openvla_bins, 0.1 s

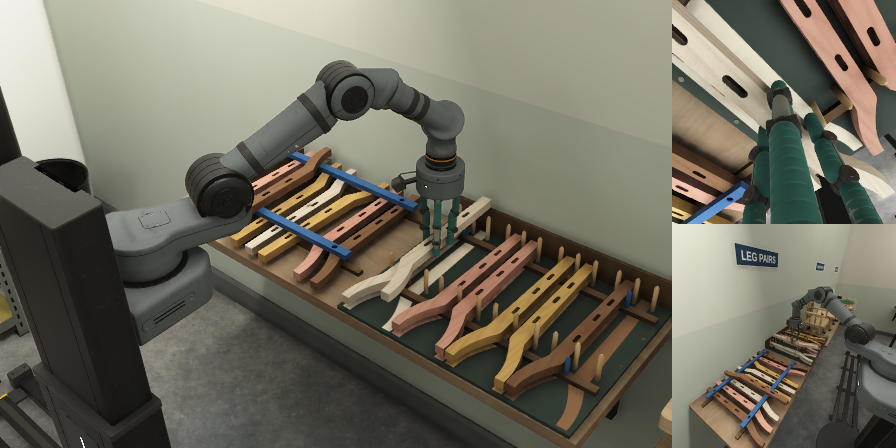R 222 39 1763, 4 82 57, 75 35 -56, 44. Base. Camera 1159, -5 -82 -57

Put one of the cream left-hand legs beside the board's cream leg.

128 134 133 128 128 128 64 128 128 128
